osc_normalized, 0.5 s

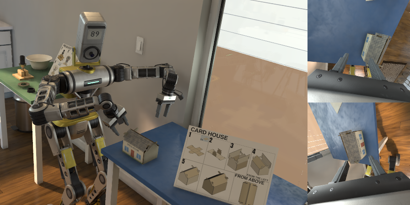R 444 -52 984, -3 56 -83, 4 -83 -56, 60. L 444 228 987, 1 -21 -98, 5 -98 21, 60. Base. Camera 1525 -984 1747, -63 67 -39, 69 72 11

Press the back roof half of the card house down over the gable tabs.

done
